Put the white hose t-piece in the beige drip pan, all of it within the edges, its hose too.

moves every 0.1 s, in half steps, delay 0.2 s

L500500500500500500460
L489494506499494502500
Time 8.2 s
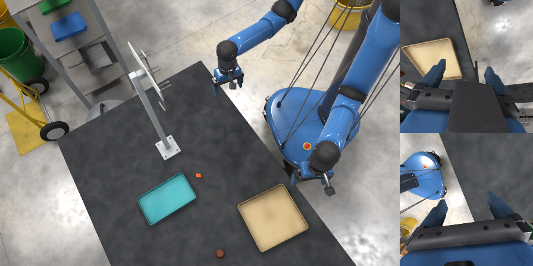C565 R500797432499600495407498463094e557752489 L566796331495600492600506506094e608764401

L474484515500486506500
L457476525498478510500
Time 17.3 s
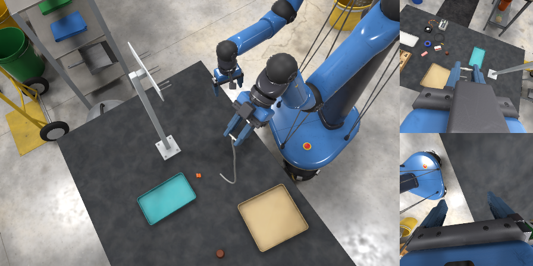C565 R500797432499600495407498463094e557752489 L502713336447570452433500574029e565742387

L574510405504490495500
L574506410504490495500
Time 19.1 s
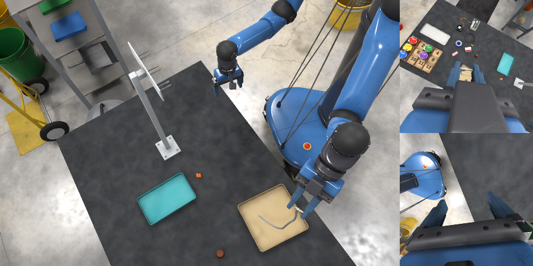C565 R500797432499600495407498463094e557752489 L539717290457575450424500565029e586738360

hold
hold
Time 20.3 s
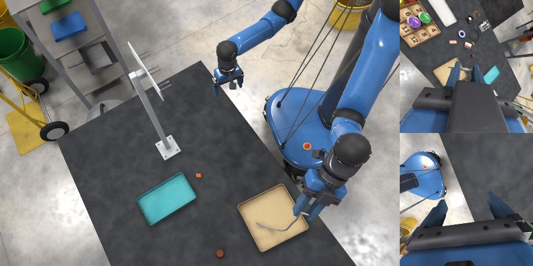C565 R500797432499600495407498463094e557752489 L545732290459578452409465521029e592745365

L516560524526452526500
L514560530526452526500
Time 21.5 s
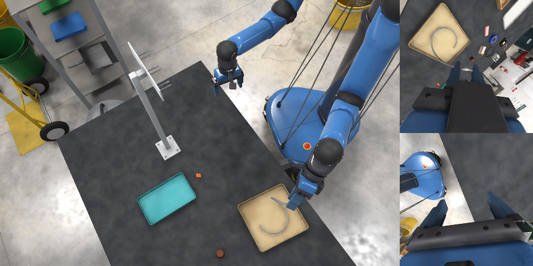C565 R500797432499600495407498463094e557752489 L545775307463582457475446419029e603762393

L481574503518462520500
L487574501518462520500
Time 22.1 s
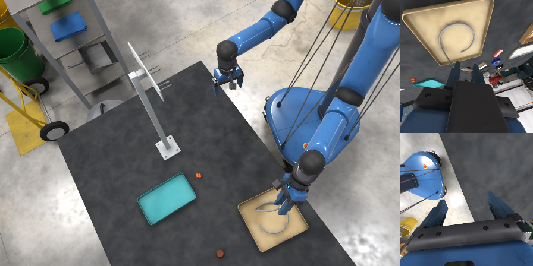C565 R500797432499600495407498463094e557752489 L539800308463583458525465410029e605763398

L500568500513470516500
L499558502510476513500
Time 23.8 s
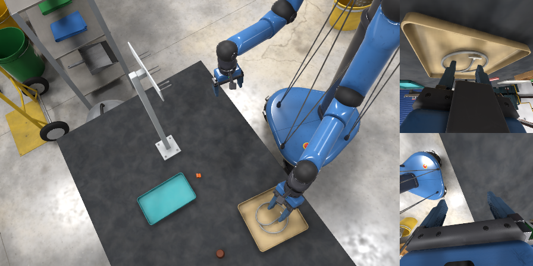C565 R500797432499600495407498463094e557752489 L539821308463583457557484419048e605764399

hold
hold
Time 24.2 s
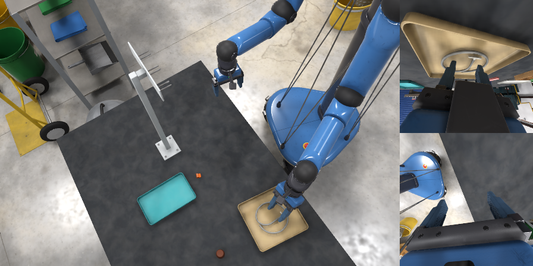C565 R500797432499600495407498463094e557752489 L539821308463583457557484419048e605764399

L506462507
L507446509
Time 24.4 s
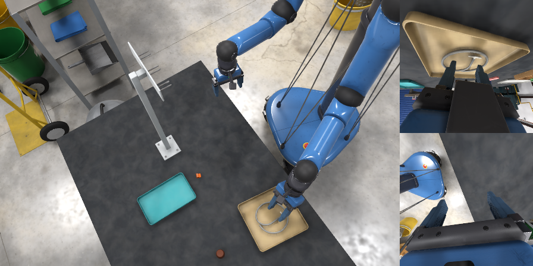C565 R500797432499600495407498463094e557752489 L539820309463583457557484419048e605764400

L512432514
L516420518
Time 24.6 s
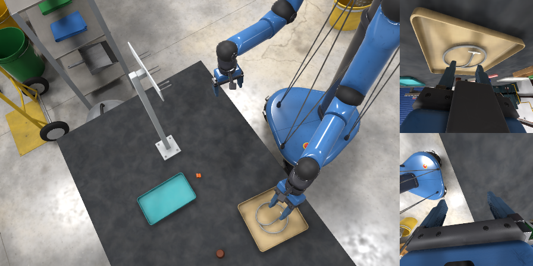C565 R500797432499600495407498463094e557752489 L540815309463583457557484419048e606764400

L518416520
L516424520
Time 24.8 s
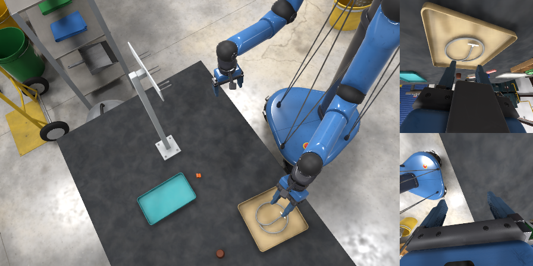C565 R500797432499600495407498463094e557752489 L541807311463583457557484419048e607764402

L515440517
L512454512
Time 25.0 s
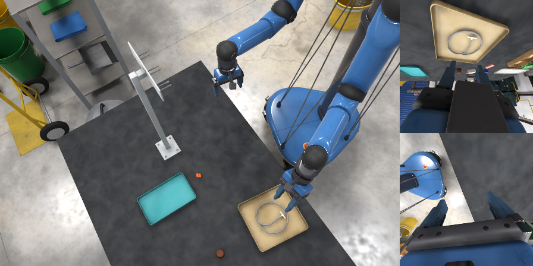C565 R500797432499600495407498463094e557752489 L543797314463583457557483419048e608765404

L506470507
L501488503
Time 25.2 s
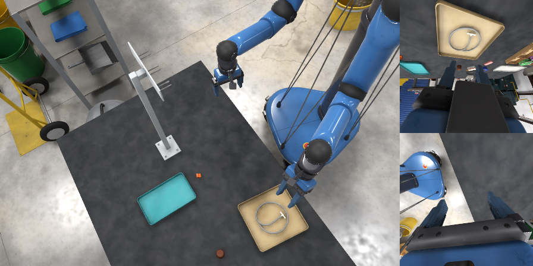C565 R500797432499600495407498463094e557752489 L545791315463583457557484419048e608765404

hold
hold
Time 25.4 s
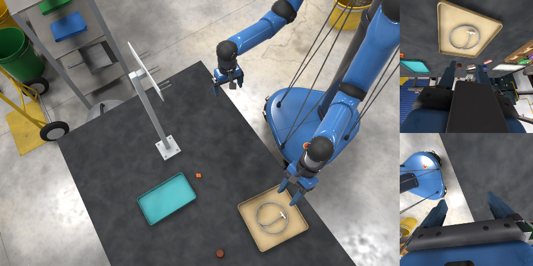C565 R500797432499600495407498463094e557752489 L545789316463583457557484419048e609765404

hold
hold
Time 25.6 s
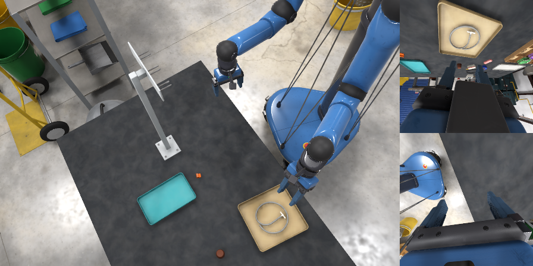C565 R500797432499600495407498463094e557752489 L545789316463583457557484419048e608765404

hold
hold
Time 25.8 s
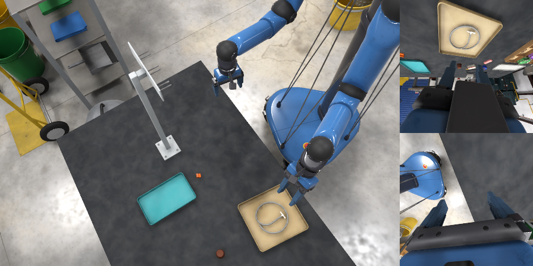C565 R500797432499600495407498463094e557752489 L545789316463583457557484419048e608765404

hold
hold
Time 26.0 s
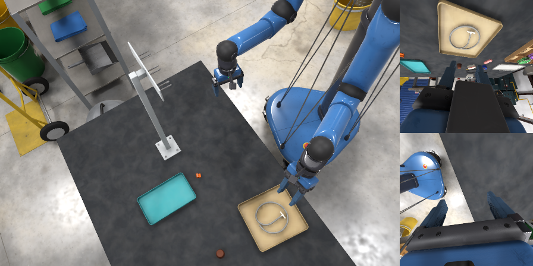C565 R500797432499600495407498463094e557752489 L545789316463583457557484419048e608765404

hold
hold
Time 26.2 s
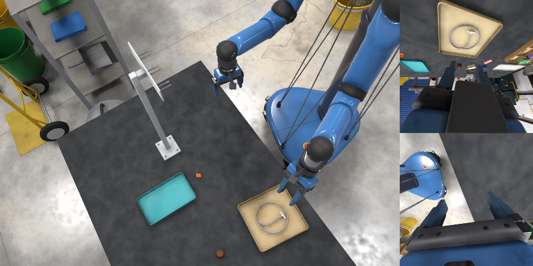C565 R500797432499600495407498463094e557752489 L545789316463583457557484419048e608765404

done
